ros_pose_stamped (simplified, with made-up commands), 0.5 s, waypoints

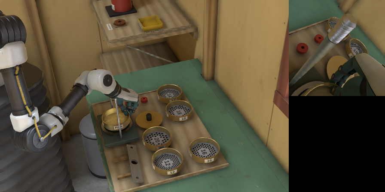R 343 -314 877, -5 2 -100, 93 -37 -6, 0, tips 15 40 124, 24 51 125, 6 52 124, -10 43 56, -22 42 51. Base. Camera -495 -1131 1820, 61 52 -60, 61 -79 -7
pose: {position: {x: 0.3426, y: -0.3140, z: 0.8774}, orientation: {x: -0.826, y: -0.563, z: 0.017, w: 0.023}}
gripper: {position: 0.0000}
thumb: {thumb_x: 0.0148, thumb_y: 0.0404, thumb_z: 0.1237}
index: {index_x: 0.0236, index_y: 0.0510, index_z: 0.1252}
middle: {middle_x: 0.0061, middle_y: 0.0521, middle_z: 0.1242}
ring: {ring_x: -0.0105, ring_y: 0.0429, ring_z: 0.0557}
little: {little_x: -0.0219, little_y: 0.0419, little_z: 0.0507}
base: {forward: 0.0000, left: 0.0000, turn_left: 0.000}

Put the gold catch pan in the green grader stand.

pose: {position: {x: 0.3462, y: -0.3106, z: 0.8650}, orientation: {x: -0.826, y: -0.563, z: 0.020, w: 0.036}}
gripper: {position: 0.0004}
thumb: {thumb_x: 0.0211, thumb_y: 0.0794, thumb_z: 0.0997}
index: {index_x: 0.0177, index_y: 0.0298, index_z: 0.1134}
middle: {middle_x: 0.0043, middle_y: 0.0350, middle_z: 0.1135}
ring: {ring_x: -0.0107, ring_y: 0.0433, ring_z: 0.0556}
little: {little_x: -0.0215, little_y: 0.0418, little_z: 0.0506}
base: {forward: 0.0001, left: 0.0002, turn_left: 0.000}
